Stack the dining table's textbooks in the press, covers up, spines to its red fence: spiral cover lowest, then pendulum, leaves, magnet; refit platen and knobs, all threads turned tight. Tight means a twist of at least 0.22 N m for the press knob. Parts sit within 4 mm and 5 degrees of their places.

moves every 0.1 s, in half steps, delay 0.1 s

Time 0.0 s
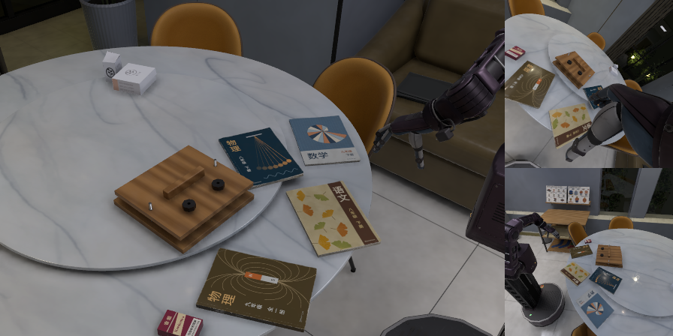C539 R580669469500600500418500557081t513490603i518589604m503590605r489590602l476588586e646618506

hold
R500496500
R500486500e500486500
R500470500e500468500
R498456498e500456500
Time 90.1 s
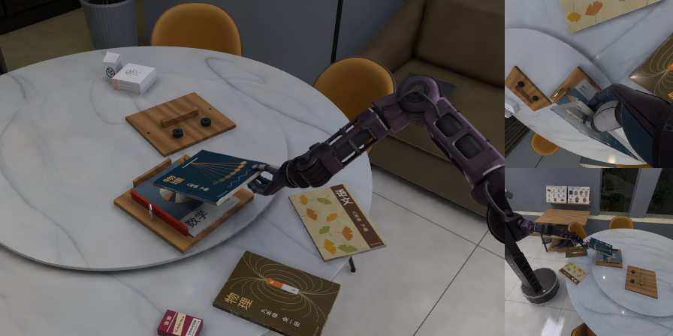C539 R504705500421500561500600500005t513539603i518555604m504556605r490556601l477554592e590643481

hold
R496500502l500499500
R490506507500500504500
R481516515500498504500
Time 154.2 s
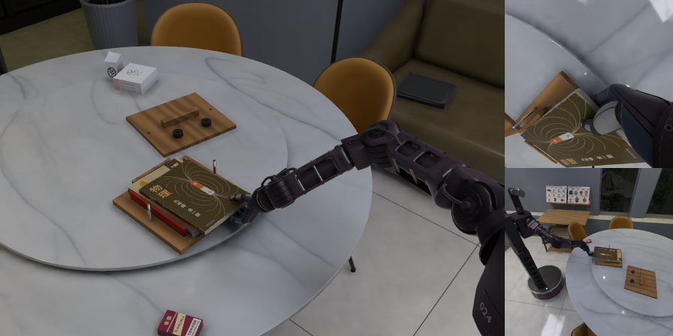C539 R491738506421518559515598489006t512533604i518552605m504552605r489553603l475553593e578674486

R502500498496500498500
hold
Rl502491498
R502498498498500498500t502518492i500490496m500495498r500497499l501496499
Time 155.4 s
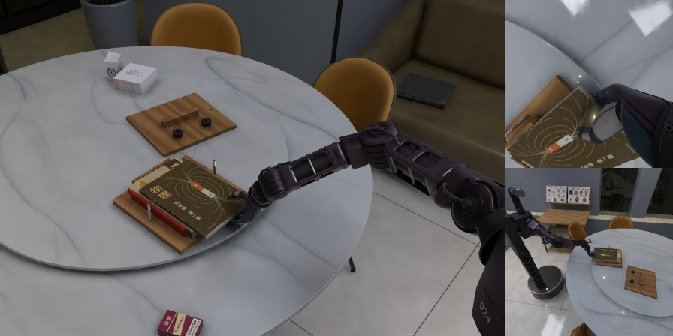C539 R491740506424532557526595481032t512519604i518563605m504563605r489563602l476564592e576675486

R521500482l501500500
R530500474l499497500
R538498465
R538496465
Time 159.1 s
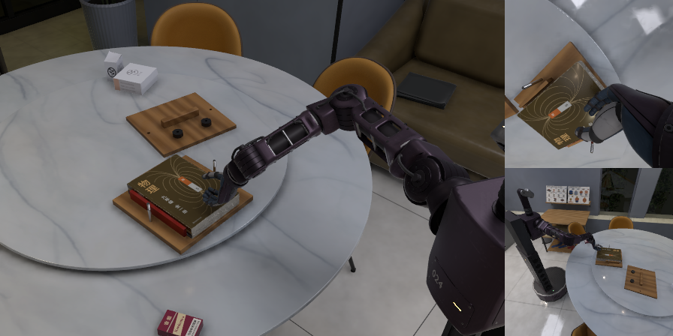C539 R470723508420530551525595483029t513518605i517560605m504560605r490561602l477563591e553663510

B510477509
B505490504
hold
hold
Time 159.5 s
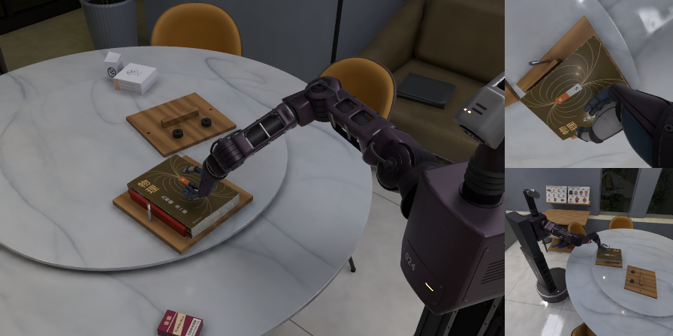C539 R461723511419530550526595484029t513518605i517560605m504560605r490561602l477563591e546662514

hold
hold
hold
R500500498
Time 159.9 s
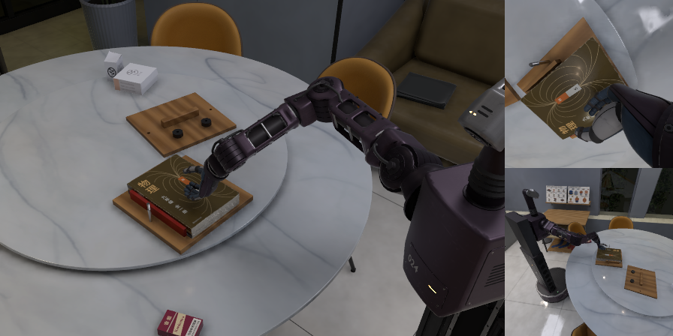C539 R462723511419530550525595484029t513518605i517560605m504560605r490561602l477563591e547663514

hold
hold
hold
R500496498496508502500t500496500i500504500m500504500r500503500l500503501
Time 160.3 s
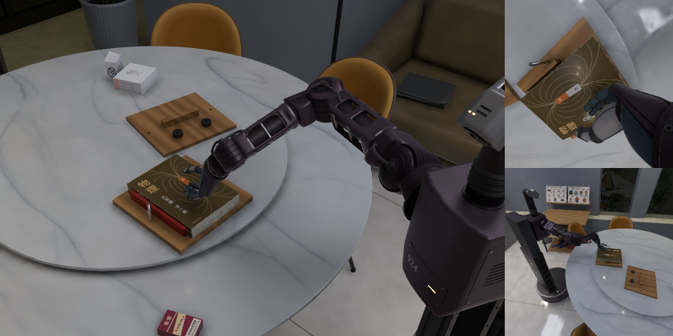C539 R462723511418530550525595484029t513518605i517560605m504560605r490561602l477563591e547663514

R498492500488518507500
R496488500481532513500
R494482500473544518500
R494480500467552520500
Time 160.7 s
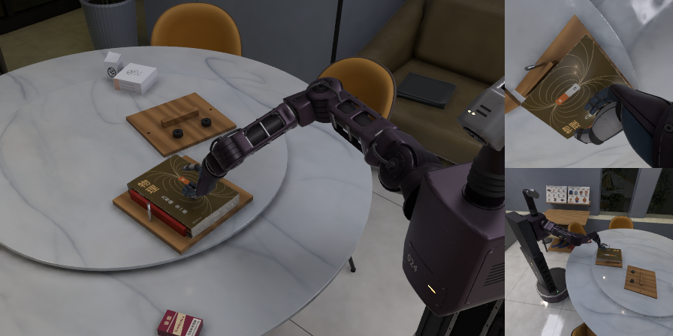C539 R462722511424530557518595475036t513515605i517564605m504564605r490564602l477566592e546663513

R492478503465554521500
R492478503465556521500
R492478503465556521500
R492480503466556523500
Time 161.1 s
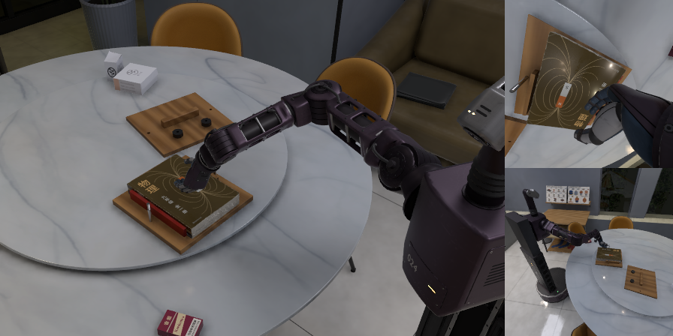C539 R461717513448538576486585449037t513515605i517564605m504564605r490564602l477566592e544665512

R492482505466556523500
R490484505466556523500
R490484507466556523500
R492486507465556521500
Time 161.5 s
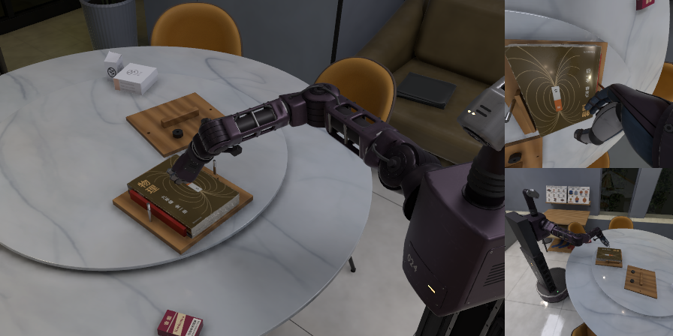C539 R460714514470550581456568442037t513515605i517564605m504564605r490564602l477566592e543666512

R492486507465554521500
R492488507466556523500
R495490508466556523500
R495494508466554523500
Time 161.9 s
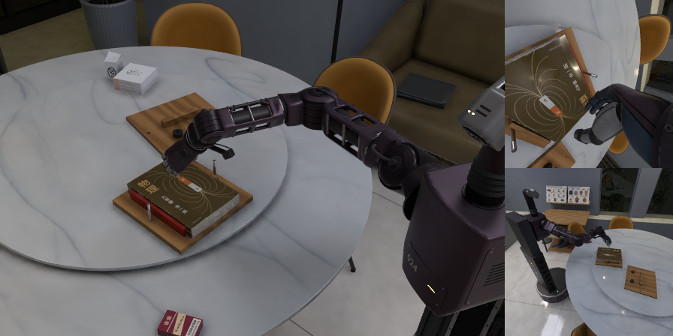C539 R459712516493567574425545452037t513515605i517564605m504564605r490564602l477566592e542667511

R495494510466554523500
R495496510464556523500
R495496510466556523500
R495498510465556521500
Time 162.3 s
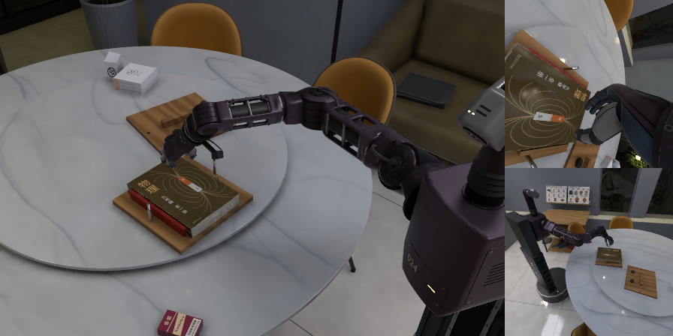C539 R458712518508585551404520482037t513515605i517564605m504564605r490564602l477566592e542667511

R497500510465554521500
R497504510464554523500
R499504510466554523500
R499504510465554521500
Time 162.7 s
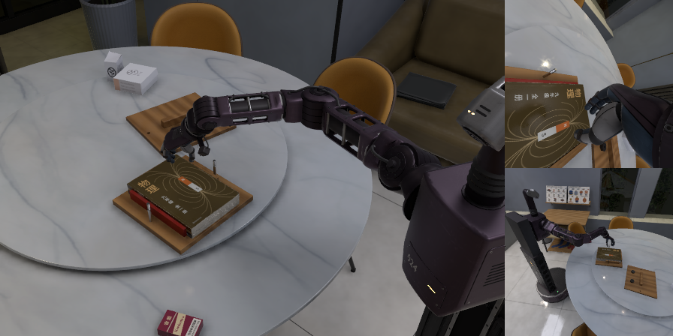C539 R457713519510596528401506513037t513515605i517564605m504564605r490564602l477566592e542667511

R499504510469550518500
R501504508475538516500
R500502504485524511500
R500500500492512505500
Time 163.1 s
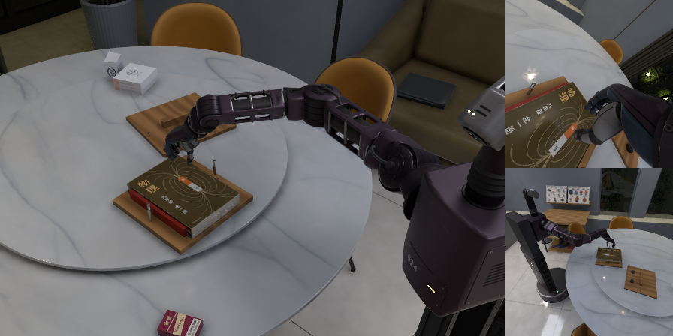C539 R456714521502600503411500546037t513515605i517564605m504564605r490564602l477566592e544665512

hold
hold
hold
hold
B499496500
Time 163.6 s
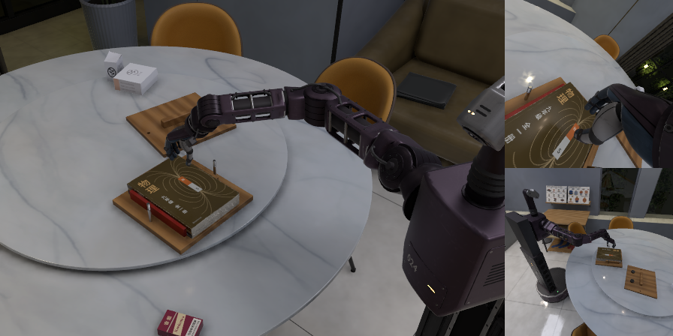C539 R456714521500600500414500550037t513515605i517564605m504564605r490564602l477566592e544665512

B497489499
B494481498
B492474498
B490466498
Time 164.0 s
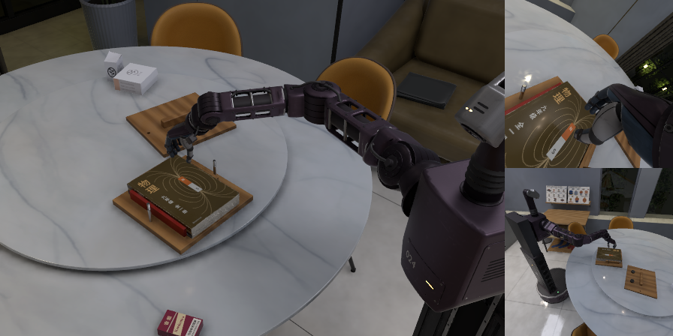C539 R456714527500600500414500551037t513515605i517564605m504564605r490564602l477566592e544665520

B488460497
B486454496
B484449496
B484446496
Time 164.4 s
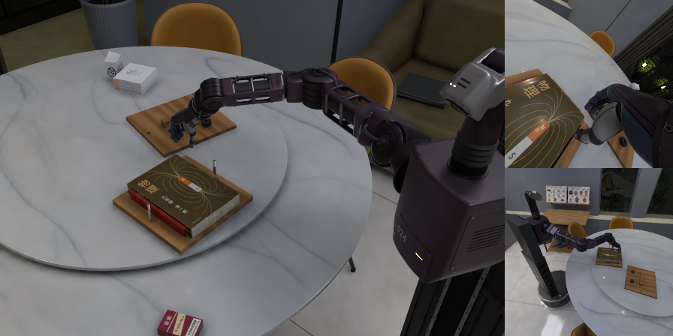C539 R456714544500600500414500551037t513515605i517564605m504564605r490564602l477566592e544665534

B483443496
B483442496
B482442496
B482442496
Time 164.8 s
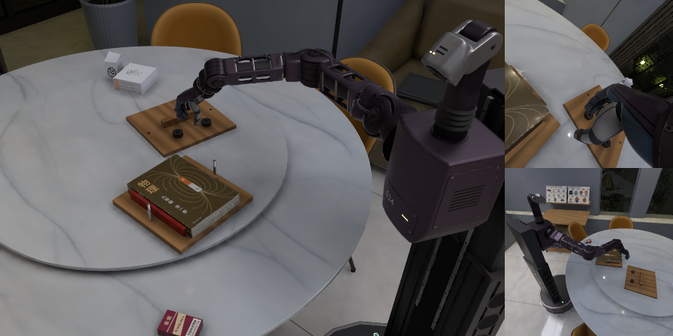C539 R457715571500600500415500552037t513515605i517564605m504564605r490564602l477566592e545665560

B483443496
B484445496
B485450496
R502498496 B486455496
